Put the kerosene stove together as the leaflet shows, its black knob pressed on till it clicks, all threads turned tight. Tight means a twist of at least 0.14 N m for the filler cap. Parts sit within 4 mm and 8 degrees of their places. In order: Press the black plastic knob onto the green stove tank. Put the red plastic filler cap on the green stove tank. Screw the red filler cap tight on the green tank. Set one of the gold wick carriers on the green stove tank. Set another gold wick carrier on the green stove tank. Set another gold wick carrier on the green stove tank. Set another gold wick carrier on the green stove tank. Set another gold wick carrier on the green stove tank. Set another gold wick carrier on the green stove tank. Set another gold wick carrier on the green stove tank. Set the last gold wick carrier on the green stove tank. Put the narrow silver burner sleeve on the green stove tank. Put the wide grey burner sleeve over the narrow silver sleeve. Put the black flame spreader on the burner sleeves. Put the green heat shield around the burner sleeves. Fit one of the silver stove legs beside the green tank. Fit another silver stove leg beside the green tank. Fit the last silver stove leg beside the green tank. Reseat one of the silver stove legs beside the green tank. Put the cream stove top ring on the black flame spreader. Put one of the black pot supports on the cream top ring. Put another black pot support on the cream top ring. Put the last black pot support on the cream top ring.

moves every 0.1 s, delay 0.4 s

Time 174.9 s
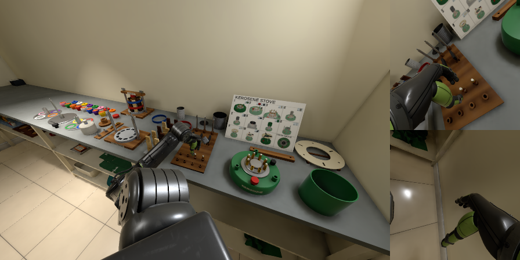C535 R576735177497597478588513546096t515488623i521606624m504606625r487607622l472604602e507632156 L500629384501600501456501410035t515478624i523429625m507429626r490460566l479460559e435614319 E566535

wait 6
L502506499t500495500i500504500m500504500
L502513499
L501516500500499500500t500499500i500501500m500501500
L501515500t501495499i500501500m500503499r500500499
L502509499t501500500i500499500m500501500r500501500
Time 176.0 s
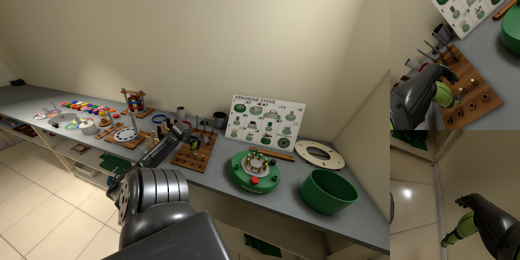C535 R576735177497597478588513546096t515488623i521606624m504606625r487607622l472604602e507632156 L500629384501600501456502410035t515478624i523429625m507429626r490460566l479460559e435614319 E566535

Lt500496499i500502500m500503499r500500499
L501499500t500493498i500504499m499504498r500500497l500500498
Lt500501500i500502500m500499500r500500501l500501501
Lt500503501m500498501r500500501
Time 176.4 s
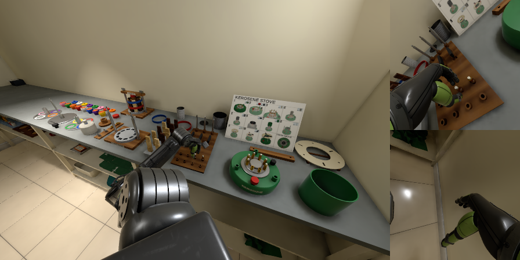C535 R576735177497597478588513546096t515488623i521606624m504606625r487607622l472604602e507632156 L500636384501600501457501410026t515473624i523432625m507433625r490460566l479460559e435616316 E566535

Lr500500502
Lt500497500i500504500m500504500
Lt500496500m500505500
Lt500495500i500504500m500505500
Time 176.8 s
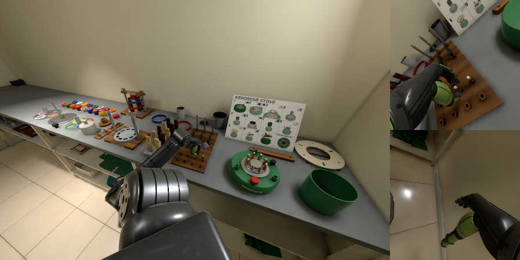C535 R576735177497597478588513546096t515488623i521606624m504606625r487607622l472604602e506632156 L500636384501600501457502410019t515469623i523434625m506436624r490460564l479461558e435616316 E566535

Li500504500m500505500
Lt500497500i500504500m500505500
Lt500497500i500504500m500505500
Lt500496500i500504500m500505500
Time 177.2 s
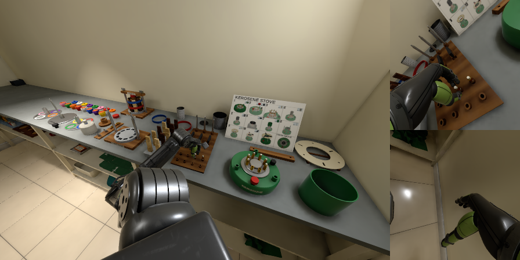C535 R576735177497597478588513546096t515488623i521606624m504606625r487607622l472604602e506632156 L500636384501600501457502410017t515469624i523437625m506438625r490460566l479461560e435616316 E566535

Lt500496500i500504500m500505500
Lt500501500i500505500m500500499
Li500505500
Lt500497499i500501500m500503499
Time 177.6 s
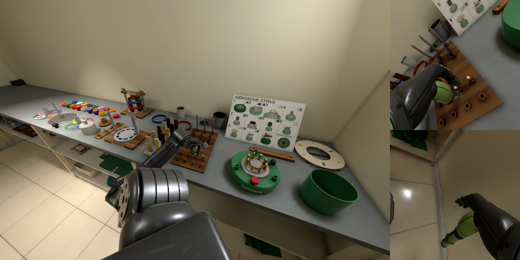C535 R576735177497597478588513546096t515488623i521606624m504606625r487607622l472604602e506632156 L500636384501600501457502410008t515466624i523442625m506443625r490460566l479461560e435616316 E566535

Lt500490498i499501499m500505499r500500499l500499499
Lt501488497m499506499r500500497l501500497
Lt500490497i499503498l501500497
Lm499506497r500500497l501500497
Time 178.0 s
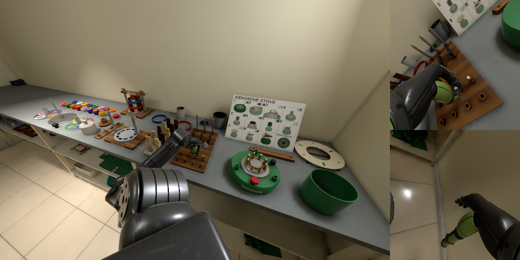C535 R576735177497597478588513546096t515488623i521606624m504606625r487607622l472604602e506632156 L500636384501600501457502410007t515467625i524446626m506444625r490460566l479461560e435616316 E566535

Lt500492498r500500497l501500497
Lr500500497
Lr500500497l500500498
hold
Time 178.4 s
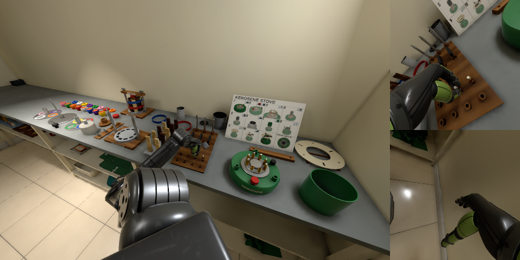C535 R576735177497597478588513546096t515488623i521606624m504606625r487607622l472604602e507632156 L500636384501600501457502410004t516463624i523445625m506445626r490460563l479461557e435616316 E566535

L501493499r500499497l500499498
L501482499
L504472498502503499500
L510465495504508498500t499492497r499499499l500499499
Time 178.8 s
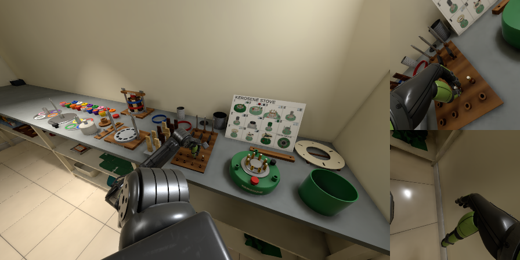C535 R576735177497597478588513546096t515488623i521606624m504606625r487607622l472604602e507632156 L500636384501600501457502410004t516464625i523445625m506445625r490460560l479461555e435616316 E566535

L516460491507512496500e497492509
L522455487510516493500e498494508
L529458484510518492500m500506497r500498499l500499499
L538464480508519493500
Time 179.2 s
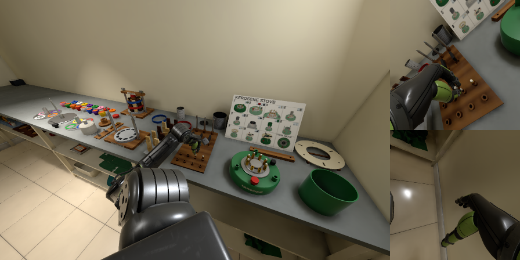C535 R576735177497597478588513546096t515488623i521606624m504606625r487607622l472604602e507632156 L501628384502600503454504411004t516464625i523445625m506445625r490459558l479460552e435615318 E566535

L547474477506517495500t499491497
L555483474504516497500t499492498
L558490473502515498500
L560494472501514499500t499490497m500507497
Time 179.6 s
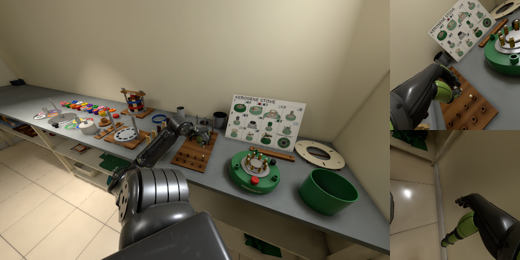C535 R576734177498597478588513546096t515488623i521606624m504606625r487607622l472604602e506632156 L512610378514598515435520426004t516464624i523445625m506446625r490458557l478459551e435612323 E566535

L558497472500513500500t499489496
L554499474499511501500t499488496i499504499
L548500478498509503500m499508496r500500499
L540500482497508504500t499489497
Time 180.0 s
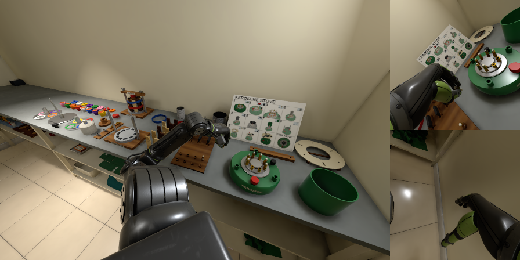C535 R576734177497597477588513546096t515488623i521606624m504606625r487607622l472604602e506632156 L535603366522596515421526445004t516464624i523446625m506446625r490457556l478458551e442607335 E566535

L531500486497506505500e531480519
L527502488496504505500e539505508
L527504488495504508500t499491497i500503499m500507496e547515503
L526505488495504511500t498493498i500502499m500507497e549513501
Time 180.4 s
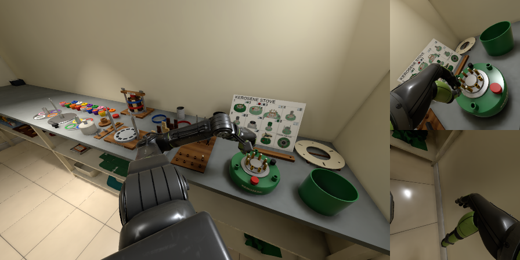C535 R576734177497597477588513546096t515488623i521606624m504606625r487607622l472604602e506632156 L555603356520597511413523457003t516464624i523445625m506445626r490457556l478458551e454592351 E566535

L520507490497503509500e538510498
L513511493498502506500m500506497
L506514496
L501514499
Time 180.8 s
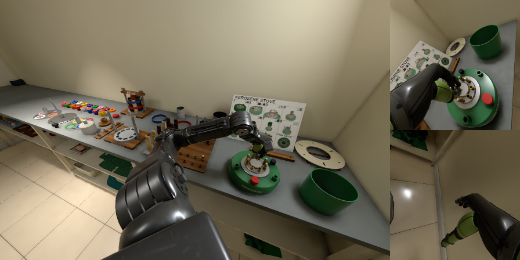C535 R576734177497597477588513546096t515488623i521606624m504606625r487607622l472604602e506632156 L568605350509600503407509463003t516464625i524446625m506446625r490457556l478458551e471590356 E566535

L499509500500500500500
L499504500t499491497m500507497
L500501499
hold
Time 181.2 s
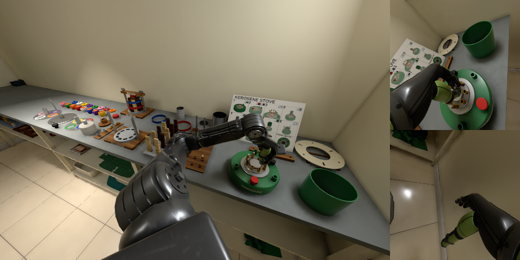C535 R576735177497597478588513546096t515488623i521606624m504606625r487607622l472604602e506632156 L572611348501600500406501465004t515464625i524446625m506446626r490457556l478458551e482594355 E566535

Lt499491497m499508496
hold
Lt499490497
hold
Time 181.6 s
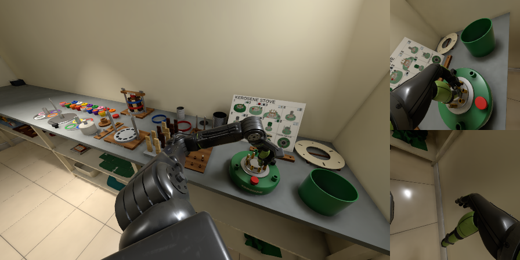C535 R576735177497597478588513546096t515488623i521606624m504606625r487607622l472604602e506632156 L572613348501600500406501466004t515464625i524446625m507445626r490457556l478458551e481595355 E566535

L499499499
Li499503499m499509495
L499499499
Lt499489496
hold
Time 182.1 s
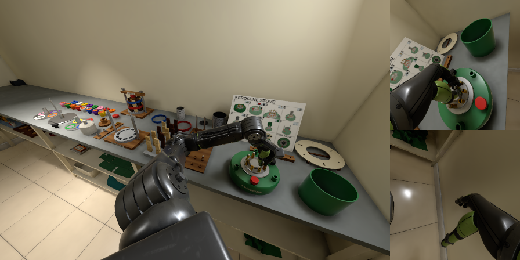C535 R576735177497597477588513546096t515488623i521606624m504606625r487607622l472604602e506632156 L572613348501600500406501466004t515464624i524445625m507445626r490457556l478458551e481595355 E566535

hold
hold
hold
hold
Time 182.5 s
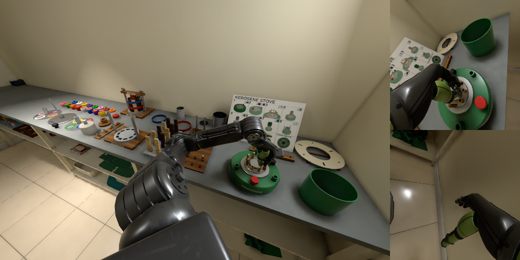C535 R576735177497597477588513546096t515488623i521606624m504606625r487607622l472604602e506632156 L572613348501600500406501466004t515464625i524446625m506446625r490457556l478458551e480595355 E566535

L501503499501500500500
L501506500502500499500
L501509500502500499500
L500509500
L500510499
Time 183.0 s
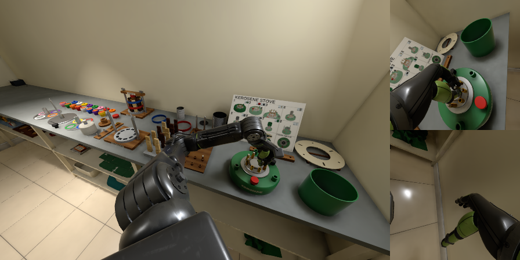C535 R576735177497597477588513546096t515488623i521606624m504606625r487607622l472604602e506632156 L572613348501600500406501466003t515464624i524446625m506446625r490457556l478458551e480595355 E566535

L500510499
L500507499
L501503499
hold
